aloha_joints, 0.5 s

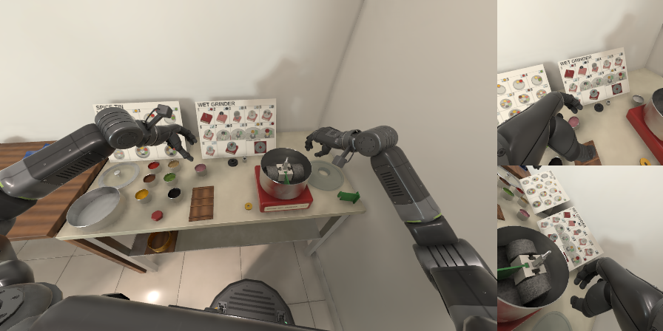R joints 42 36 -28 99 55 -63 -17, 572 -180 236, 35 5 -94, 65 70 28, 20, tips 15 29 125, 23 65 125, 6 64 125, -10 40 66, -21 39 60. L joints 51 69 -45 119 61 -63 71, 476 259 283, 12 -46 -88, -97 -26 0, 72, tips 15 -3 124, 24 -90 125, 7 -90 125, -10 -40 66, -22 -39 59. Torso joints 390. Base. Head 7 47. Camera 71 11 662, 68 8 -73, 12 -99 0
[0.891, 1.201, -0.778, 2.084, 1.062, -1.104, 1.248, 0.75, 0.015, -0.003, 0.124, 0.024, -0.090, 0.125, 0.007, -0.090, 0.125, -0.010, -0.040, 0.066, -0.022, -0.039, 0.059, 0.733, 0.621, -0.491, 1.722, 0.954, -1.108, -0.305, 0.21, 0.015, 0.029, 0.125, 0.023, 0.065, 0.125, 0.006, 0.064, 0.125, -0.010, 0.040, 0.066, -0.021, 0.039, 0.060, 0.390, 0.000, 0.000, 0.000, 0.120, 0.819]

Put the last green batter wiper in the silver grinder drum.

[0.891, 1.200, -0.779, 2.083, 1.062, -1.105, 1.248, 0.75, 0.015, -0.003, 0.124, 0.023, -0.090, 0.125, 0.006, -0.091, 0.125, -0.010, -0.040, 0.066, -0.021, -0.039, 0.059, 0.510, 0.695, -0.416, 1.810, 0.530, -1.138, 0.109, 0.21, 0.015, 0.030, 0.125, 0.023, 0.065, 0.125, 0.006, 0.064, 0.125, -0.010, 0.040, 0.066, -0.021, 0.039, 0.059, 0.390, 0.000, 0.000, 0.000, 0.119, 0.819]
